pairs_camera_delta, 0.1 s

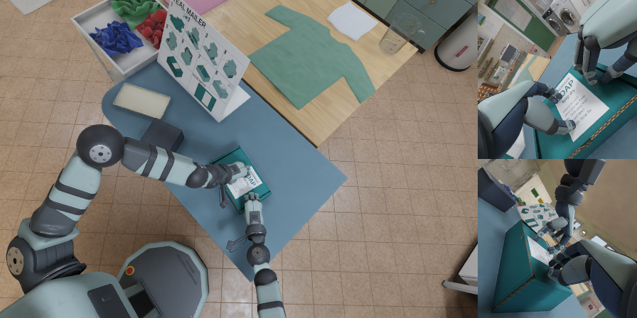R 31 143 876, -8 -28 96, 0 -96 -28, 3, tips 13 31 104, 18 47 105, 3 47 105, -10 48 102. L -3 69 896, -4 32 95, -85 48 -20, 45, tips 13 -11 105, 20 -69 106, 5 -69 106, -8 -34 55. Base. Camera 1814, 6 -33 -94

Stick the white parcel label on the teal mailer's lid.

R: position x=+0 y=+1 z=+3 rotation rx=-0.2 ry=+0.1 rz=+0.0 grip=+6 thumb thumb_x=-1 thumb_y=-6 thumb_z=+1 index index_x=+0 index_y=+0 index_z=+0 middle middle_x=+0 middle_y=+0 middle_z=+0 ring ring_x=+0 ring_y=+0 ring_z=+0 | L: position x=+9 y=+18 z=+2 rotation rx=+0.0 ry=+0.0 rz=+0.1 grip=-1 thumb thumb_x=+0 thumb_y=+0 thumb_z=+0 index index_x=+0 index_y=+0 index_z=+0 middle middle_x=+0 middle_y=+1 middle_z=+0 ring ring_x=+0 ring_y=+0 ring_z=+0 | base forward=+0 left=+0 turn_left=+0.0
